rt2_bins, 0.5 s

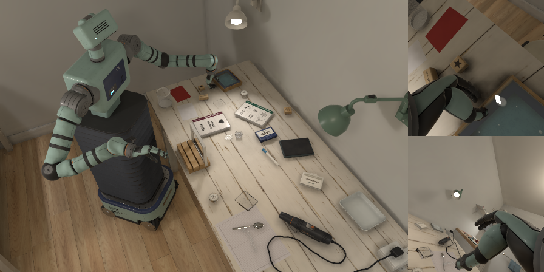R 459 -296 272, 76 13 -64, 65 -6 76, 73, tips 13 -3 104, 18 82 105, 3 82 106. L 410 531 24, 41 52 -75, 47 59 66, 22, tips 13 -21 104, 18 -55 105, 4 -56 105. Base. Camera 1047 -1110 1462, -28 61 -74, 93 36 -6

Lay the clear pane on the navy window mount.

0 128 128 128 128 128 128 24 128 128 128 128 128 128 128 128 128 132 133 128 128 128 128 195 128 128 129 128 128 128 128 128 128 128 128 128
